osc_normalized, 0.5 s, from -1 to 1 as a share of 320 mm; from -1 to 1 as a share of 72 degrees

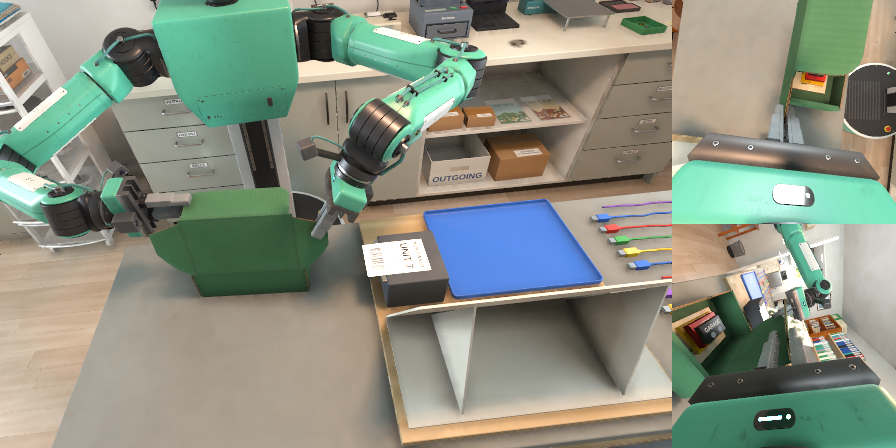R 600 -98 198, 14 99 0, 8 -1 100, 16. L 678 126 160, 3 -52 -86, -99 12 -10, 3. Base. Camera 1164 92 659, -70 9 -71, 18 98 -5

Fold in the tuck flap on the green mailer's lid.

[-0.006, -0.054, 0.006, 0.000, 0.023, 0.006, 0.46, 0.001, -0.001, 0.000, 0.000, 0.000, 0.000, 0.93, 0.000, 0.000, 0.000]
